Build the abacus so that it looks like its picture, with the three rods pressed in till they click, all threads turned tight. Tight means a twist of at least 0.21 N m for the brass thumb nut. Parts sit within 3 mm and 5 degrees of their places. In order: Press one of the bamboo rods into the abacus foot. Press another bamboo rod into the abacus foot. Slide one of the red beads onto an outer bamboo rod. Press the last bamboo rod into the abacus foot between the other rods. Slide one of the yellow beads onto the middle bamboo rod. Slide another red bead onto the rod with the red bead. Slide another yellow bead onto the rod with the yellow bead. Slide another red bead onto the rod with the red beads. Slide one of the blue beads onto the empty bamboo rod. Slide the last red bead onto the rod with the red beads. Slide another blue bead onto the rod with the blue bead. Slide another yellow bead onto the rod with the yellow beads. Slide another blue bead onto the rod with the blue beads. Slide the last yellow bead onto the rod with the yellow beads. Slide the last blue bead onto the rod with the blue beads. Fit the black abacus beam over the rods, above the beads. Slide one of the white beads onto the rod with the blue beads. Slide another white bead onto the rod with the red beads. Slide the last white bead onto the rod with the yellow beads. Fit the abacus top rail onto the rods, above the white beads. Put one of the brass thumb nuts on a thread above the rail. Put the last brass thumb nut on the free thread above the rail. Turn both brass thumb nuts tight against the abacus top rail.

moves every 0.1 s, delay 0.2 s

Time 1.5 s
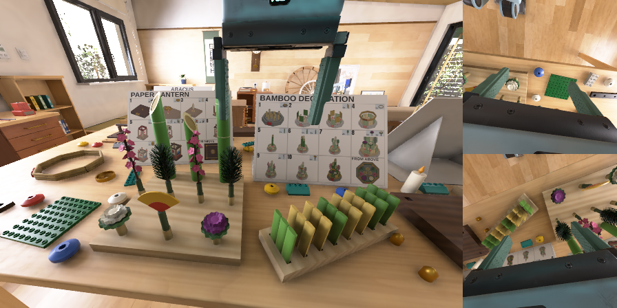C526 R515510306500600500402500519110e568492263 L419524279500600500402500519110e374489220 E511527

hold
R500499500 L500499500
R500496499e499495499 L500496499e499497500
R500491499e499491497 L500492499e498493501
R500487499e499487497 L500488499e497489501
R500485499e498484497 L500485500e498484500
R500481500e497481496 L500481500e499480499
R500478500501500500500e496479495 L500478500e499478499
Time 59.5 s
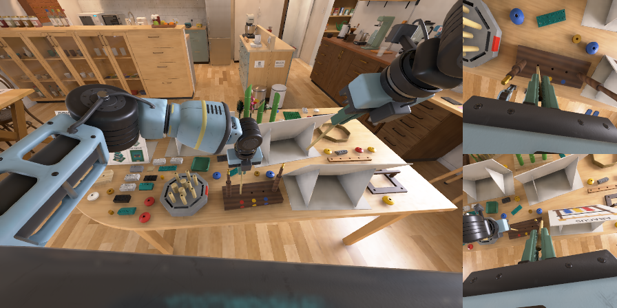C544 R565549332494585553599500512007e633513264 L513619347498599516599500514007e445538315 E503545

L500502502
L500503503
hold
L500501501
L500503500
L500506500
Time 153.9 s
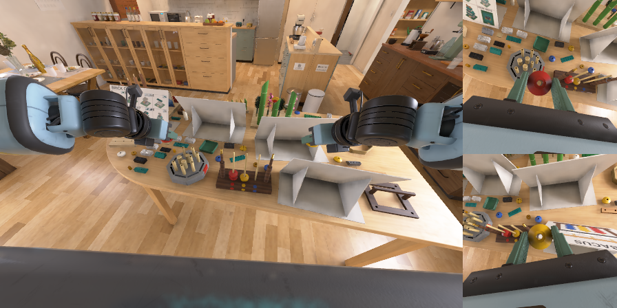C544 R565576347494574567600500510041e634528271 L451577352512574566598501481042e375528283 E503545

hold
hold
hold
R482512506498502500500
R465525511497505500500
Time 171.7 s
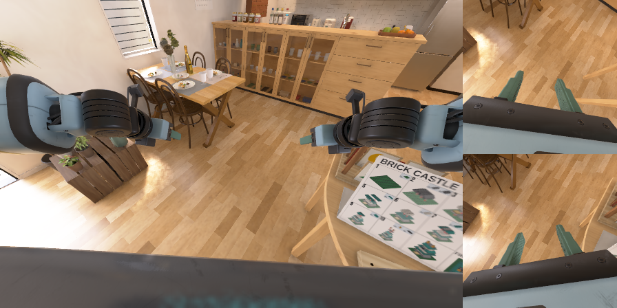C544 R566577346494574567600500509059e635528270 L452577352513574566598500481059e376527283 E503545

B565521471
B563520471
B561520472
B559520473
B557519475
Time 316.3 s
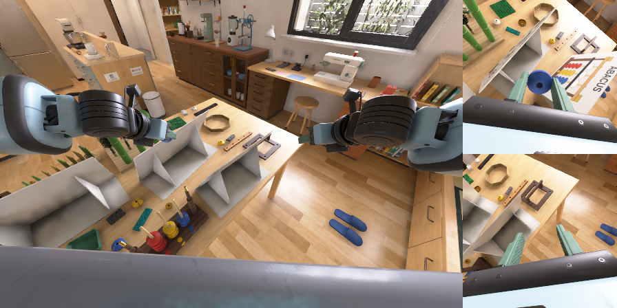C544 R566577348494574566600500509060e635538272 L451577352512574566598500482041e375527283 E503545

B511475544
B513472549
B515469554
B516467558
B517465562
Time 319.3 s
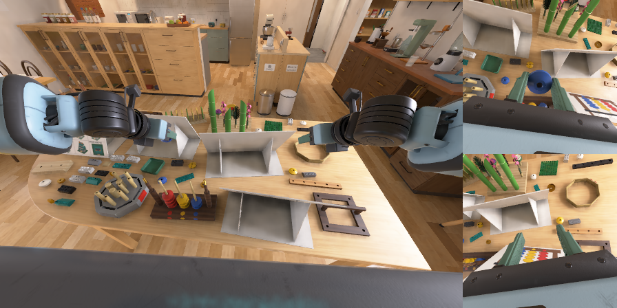C544 R566577348494575566600500509060e635538272 L451577352512574566598500482041e375527282 E503545

B487464558
B487463560
B487462561
B487462561
B487463560
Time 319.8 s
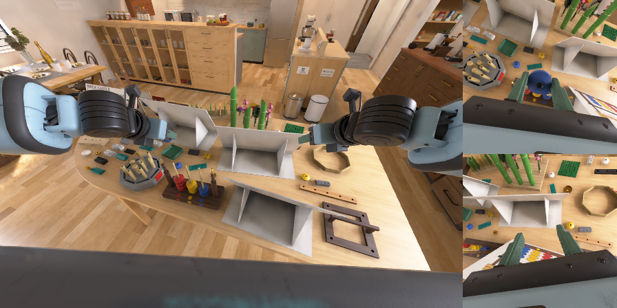C544 R565577348494575566600500509060e635538272 L451577352512574566598500482041e375527282 E503545

B487464558
B487466555
B488468551
B490471546
B491475540
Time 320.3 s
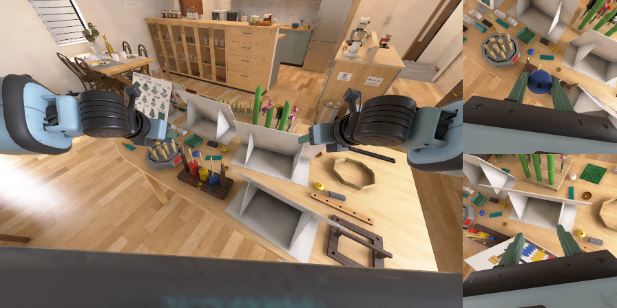C544 R565577348494575566600500509060e635538272 L451577352512574566598500482041e375527283 E503545

B492480533
B494485526
B496489518
B497494510
L500501501
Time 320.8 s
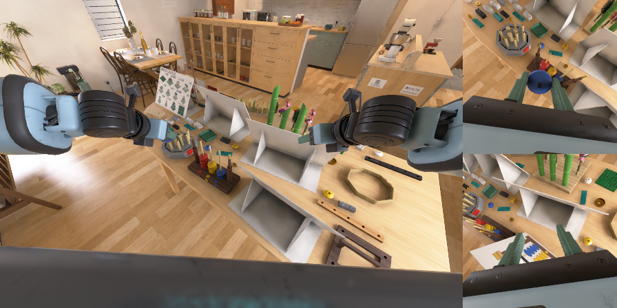C544 R565577348494574566600500509060e634538272 L451577352512574566598500482041e374527283 E503545

hold
hold
hold
hold
R514516499499501500500
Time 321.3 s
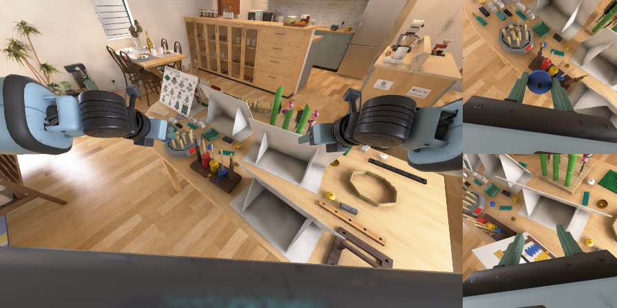C544 R565577348494574566600500509060e635538272 L451577352512574566598500482041e375527283 E503545

R527533498498503500500
R534540498497504500500
R533538498498503500500
R532539498498503500500
R532539498497504500500
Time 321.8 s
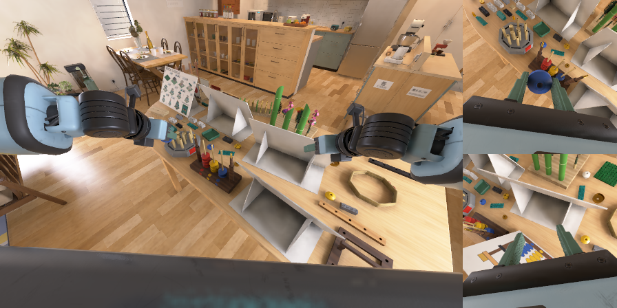C544 R575588347496576564600500506060e638543266 L451577352512574566598500482041e375527282 E503545

R533539497497504500500
R534539498498504500500
R533539498498503500500
R532538498498503500500
R532538497497504500500
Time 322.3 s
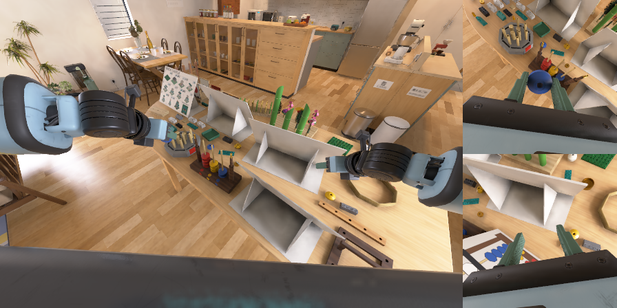C544 R593609346500579561600501499060e643549257 L451577352512574566598500482041e375527282 E503545

R532539497497504500500e501505496
R532538498498503500500e500505499
R532538498498503500500
R533540497497504500500
R530536498498504500500
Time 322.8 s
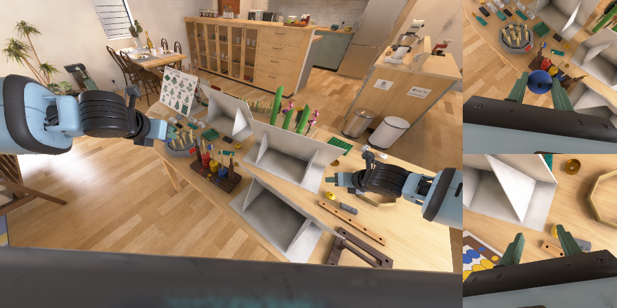C544 R608628345504582557600500493060e644553254 L451577352512574566598500482041e375527282 E503545

R519522498499502500500
R507507499
hold
hold
hold
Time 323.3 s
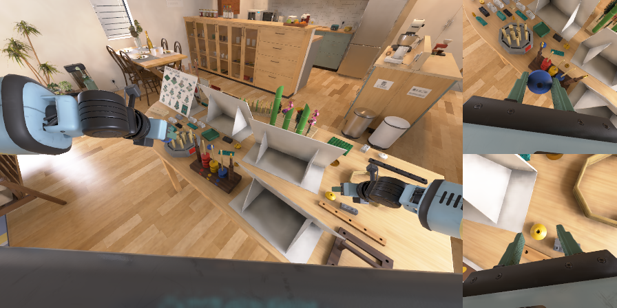C544 R622644343506584554599500488060e643556254 L451577352512574566598500482041e375527282 E503545

hold
R495521507499491500500
R491541512499483500500
R493546511500486500500
R497537508501494500460
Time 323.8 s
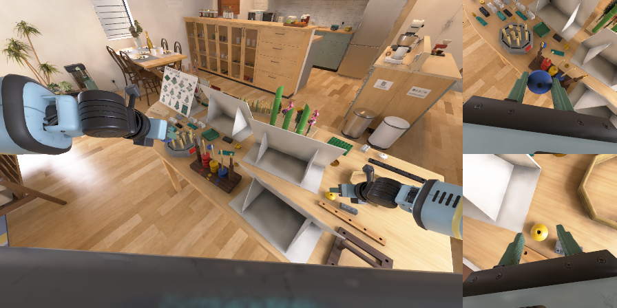C544 R621650346502584554600500497060e642557257 L451577352512574566598500482041e375527283 E503545

R499522503500499500460
R500507500500500500460
R500501500500500500460
R500501500500500500490
R500501500500500500490
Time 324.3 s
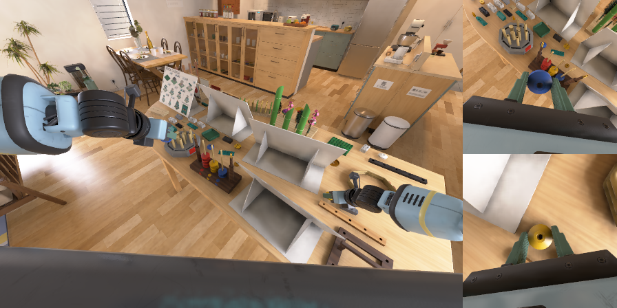C544 R620663348497584554600500506043e637565264 L451577352512574566598500482041e375527282 E503545

R500501500500500500490
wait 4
R501478501
R501455501
R501443501501500500500
R500444500
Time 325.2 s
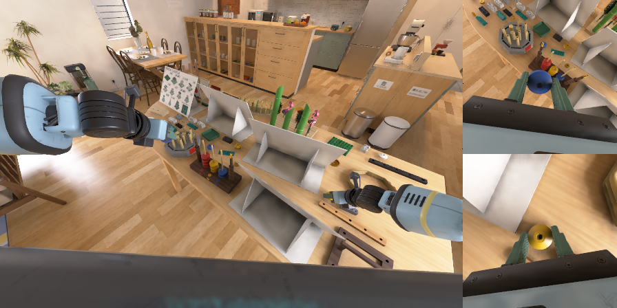C544 R620660348497584554600500506042e637563263 L451577352512574566598500482041e375527282 E503545

R500444501502500500500
R500444501502499500500
R500445500502499500500
R500445501
R500446501502500500500
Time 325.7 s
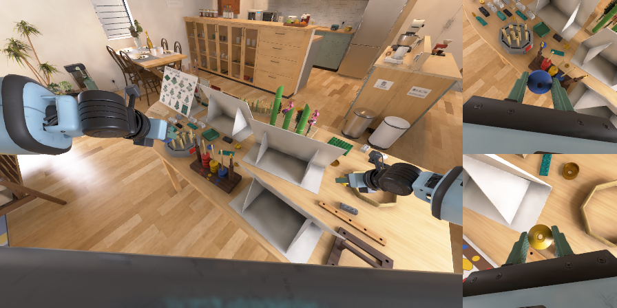C544 R620630348497582557600500506042e644550252 L451577352512574566598500482041e375527282 E503545

R499446501502499500500e504486486
R494449501502499500500
R489453501502500500500
R479462500502500501500
R470469500502499501500
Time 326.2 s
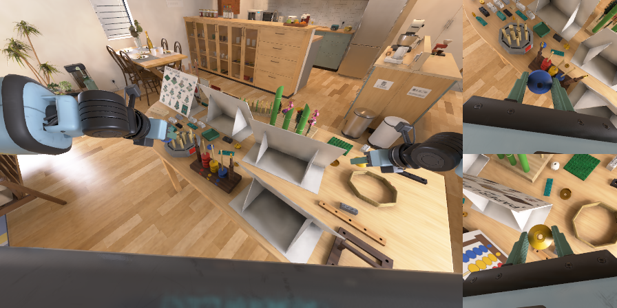C544 R619601349496580560600500507042e647543245 L451577352512574566598500482041e375527282 E503545

R460478499502499500500
R452483499502500500500
R448487499502500500500
R446488499502499500500e490490528
R446488498502499500500e487489531
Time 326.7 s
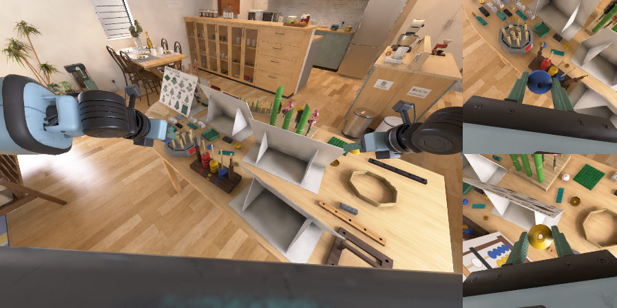C544 R601585348495578563600500508042e645541250 L451577352512574566598500482041e375527282 E503545

R447487498502499500500e485489533
R446489498502499501500e481491536
R450489499e479491535
R469492499502500500500e486493522
R489498499501500500500
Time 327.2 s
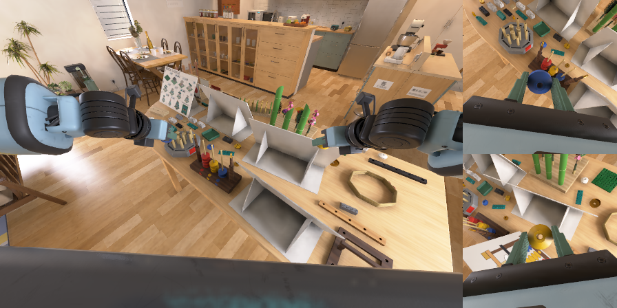C544 R572579348494575565600500509042e638536267 L451577352512574566598500482041e375527283 E503545

hold
hold
hold
hold
hold
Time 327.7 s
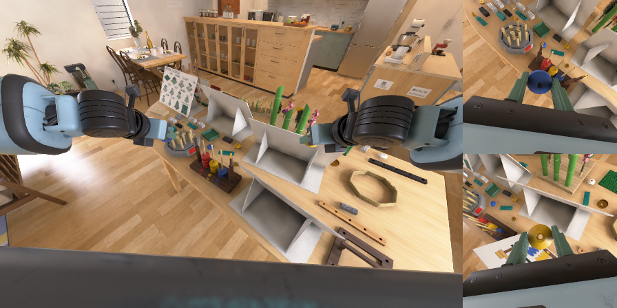C544 R564577347494574567600500509042e634534273 L451577352512574566598500482041e375527282 E503545

R500500501
hold
hold
hold
B500502499
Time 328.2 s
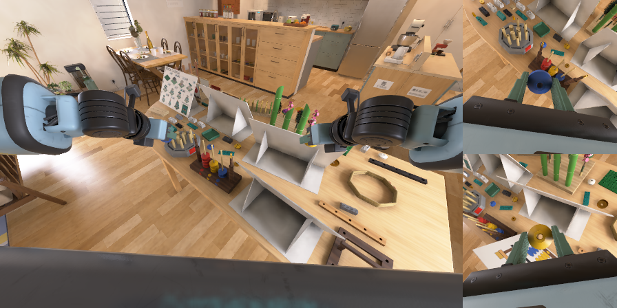C544 R564577347494574566600500509042e634534273 L451577352512574566598500482041e375527282 E503545

B501505497
R499500500 B502510493
B503515490
B504521486
B505525484
B506528481
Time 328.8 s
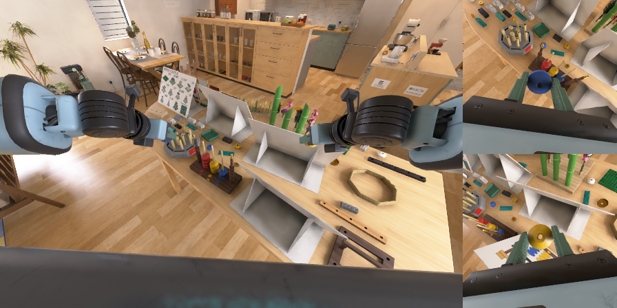C544 R564577347494574566600500509042e633534273 L451577352512574566598500482041e374527282 E503545

B507531479
B507534477
B507536476
B507537476
B508537476
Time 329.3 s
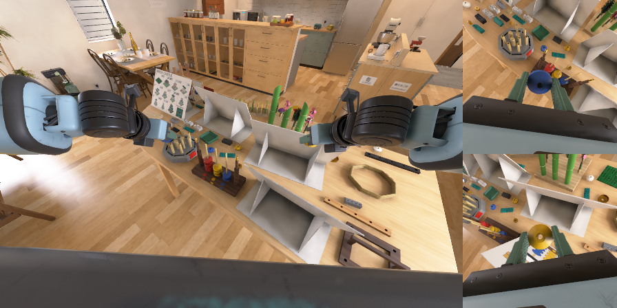C544 R564577347494574566600500509042e633534273 L451577352512574566598500482041e374527282 E503545

B508536476
B507534477
B506532478
B506529480
B505525483
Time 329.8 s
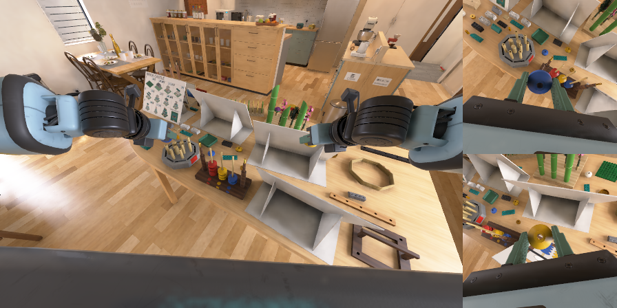C544 R564577347494574566600500509042e634534272 L451577352512574566598500482041e375527282 E503545

B504521486
B503516489
B502511493
B501506496
hold
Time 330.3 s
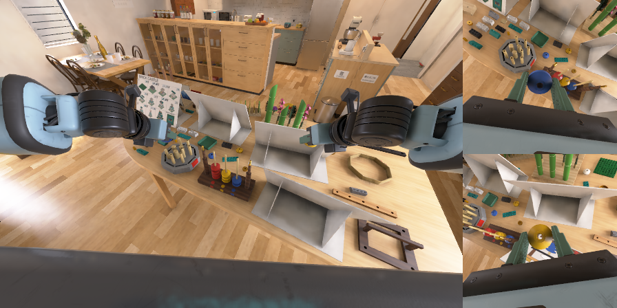C544 R564577347494574566600500509042e634534272 L451577352512574566598500482041e375527282 E503545

hold
hold
hold
hold
L518511500494502502500
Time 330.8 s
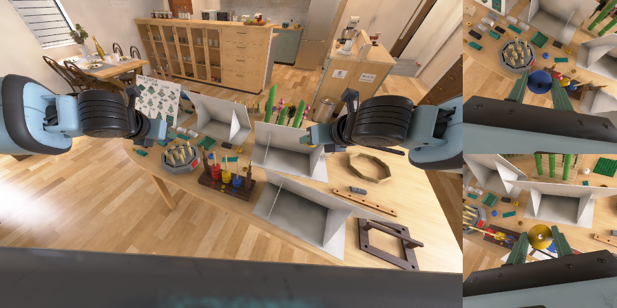C544 R564577347494574566600500509042e634534273 L451577352512574566598500482041e375527282 E503545

L536522500488504504500
L544527500485504504500
L544527500485504504500
L542526499486505504500
L542525498486505504500e546502529
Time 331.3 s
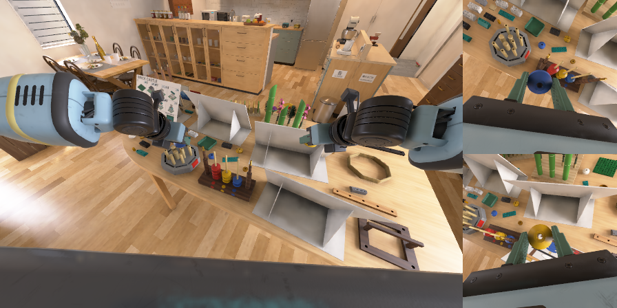C544 R564577347494575566600500509042e634534273 L463584352511583554598501478041e386525293 E503545

L542525499485505504500e548504526
L543525499485505504500
L543525499486504504500
L542525499486504504500
L541524499486505504500
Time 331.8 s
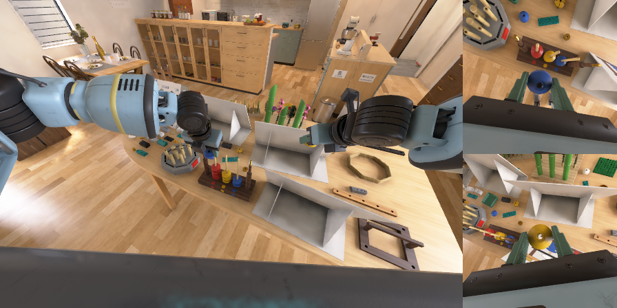C544 R564577347494574566600500509042e634534273 L486598351507596528595502469041e411528309 E503545

L539523499487505503500
L524514499492503502500
L509505499
hold
hold
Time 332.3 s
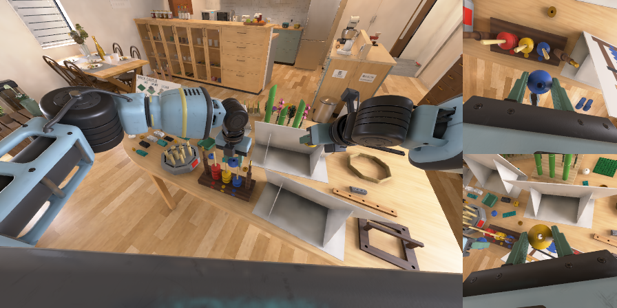C544 R564577347494575566600500509042e634534272 L506610350502600505592500461041e436538315 E503545

hold
hold
L500500501
Le502497500
L500500501
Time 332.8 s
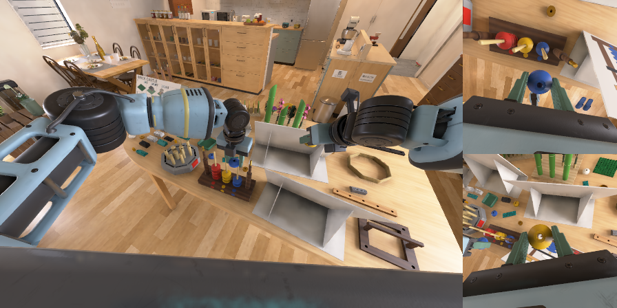C544 R564577347494574566600500509042e634534273 L506610351502600505592500461041e436538315 E503545

hold
hold
hold
L507501516
L514503530
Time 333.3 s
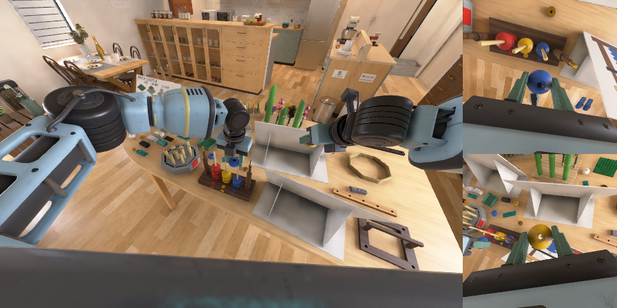C544 R564577347494574566600500509042e634534273 L506610351502600505592500461041e437538315 E503545

L512509523
L505516508
L500526501
L499536499e505518499
L499538499e506518499
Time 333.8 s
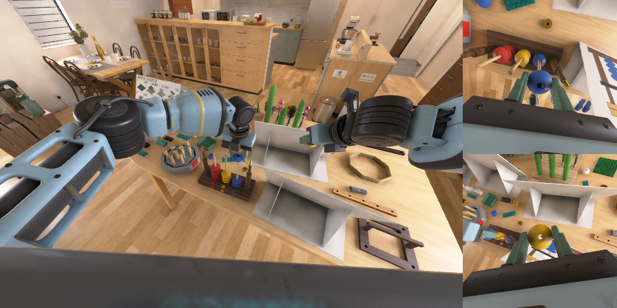C544 R564577347494574566600500509042e633534273 L510614360502600505592500462041e445543315 E503545

L499534499500500500510
L499521499
hold
L500500500
hold
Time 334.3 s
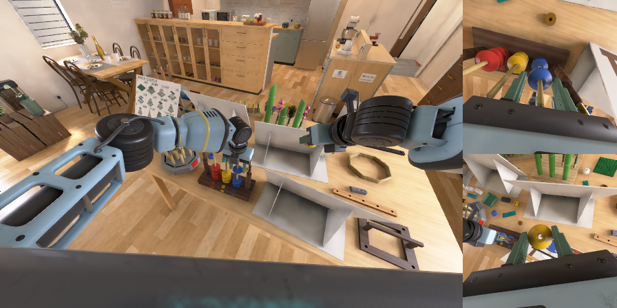C544 R564577347494575566600500509042e634534273 L510630359502600505592500461051e448552315 E503545

hold
hold
hold
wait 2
L500479499
L499458498
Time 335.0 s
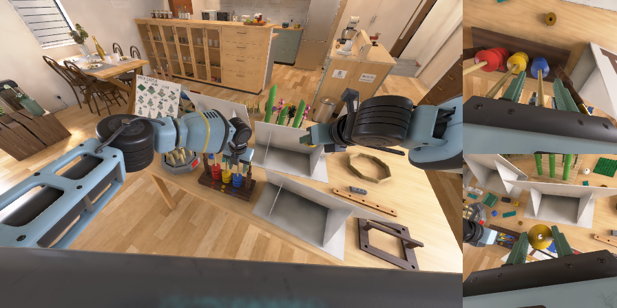C544 R564577347494574566600500509042e634534273 L510630359502600505592500461051e448552315 E503545

L492451498502499500500e482468502
R497502500500501500500 L483460497503498499508e473470501
R481509503499504500500 L472468497507497498500
R463517506497507500500 L462474496510497497500
R453520508497509500500 L456477496511497496500
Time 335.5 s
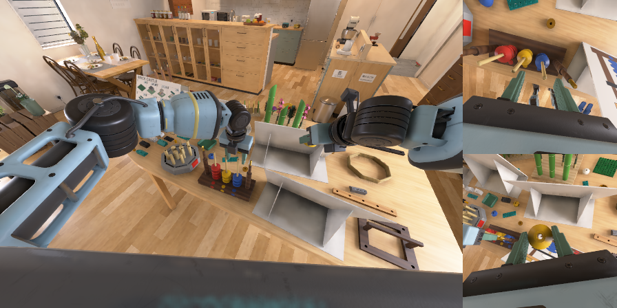C544 R564577348494574567600500509042e633534273 L506612358503600508593500463059e440540316 E503545

R452520508497509500500 L455477497511497496500
R454520507497509501500 L456477496511496497500e449481482
R455521507497509501500 L457476495511496497500e451482478
R454521507497509501500 L456477495511496497500e452487475
R453520507498509500500 L455477496511497497500
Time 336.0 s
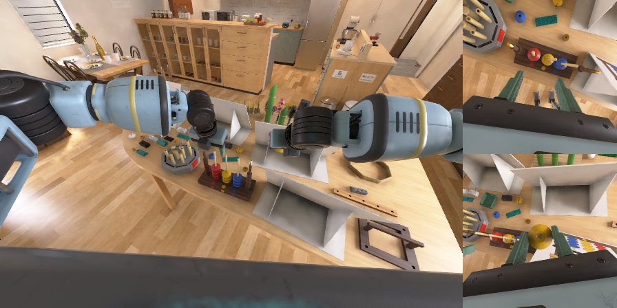C544 R541587351504578562600501494042e612536295 L484599356508595529595502469059e411529309 E503545

R454521506497509500500 L455477496511497497500
R454521507497509501500 L456476496512496497500
R455520507498509501500 L457476496512496497500
R454521506498509501500e444512508 L456476496511496497500
R454520506497509501500 L455476496511496497500
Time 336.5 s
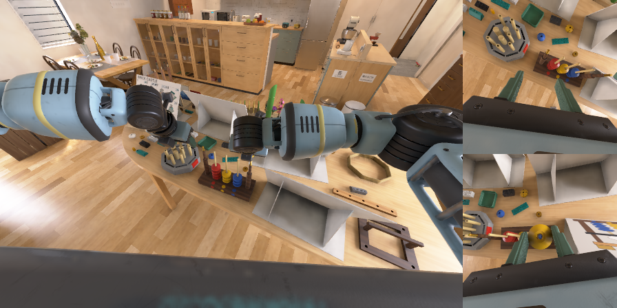C544 R517599355513581556597500476042e583543308 L461586354511586549597502476059e386525293 E503545

R457519506497508500500 L458478496511497497500
R473511504 L474486497507498498500
R491504501500501500500
hold
R503500501500500501500
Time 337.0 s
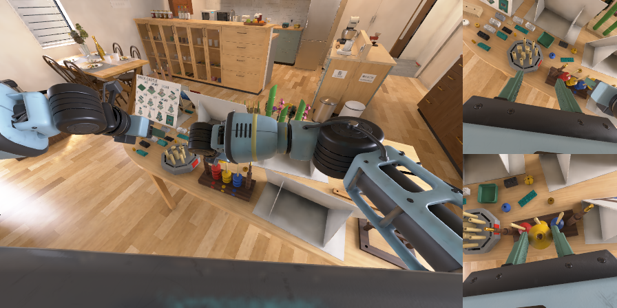C544 R495608358521584550593499462042e556549309 L440575352512575565598500482059e369530274 E503545

hold
hold
L498500499
R500499500 L498500499
hold
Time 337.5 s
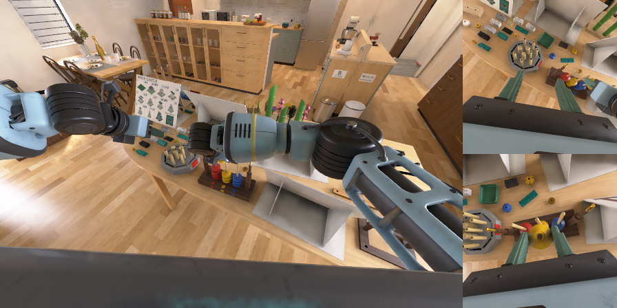C544 R495608358520584550593500462042e556549309 L440575352512575566598500482059e368530273 E503545

hold
hold
R505502517
R510504532
R509509526
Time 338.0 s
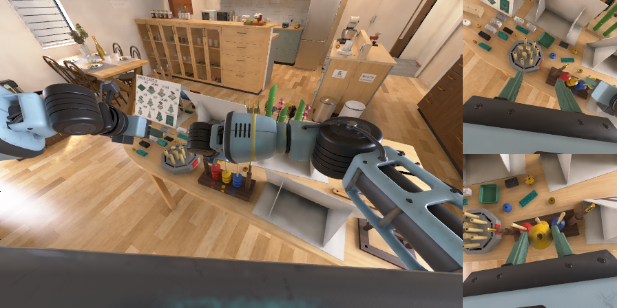C544 R495608358520584550593500462042e556549309 L439575352512575565598500482059e368530273 E503545

R503514509
R500523500
R500531499
R500538500
R500541501
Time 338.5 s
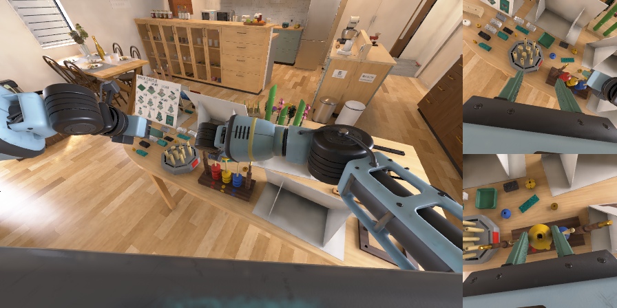C544 R498614367521584550593500462042e555553308 L439575352512575565598500482059e368530273 E503545

R500537500
R500530499500500500510
R500517499e495506497
R500506500
hold
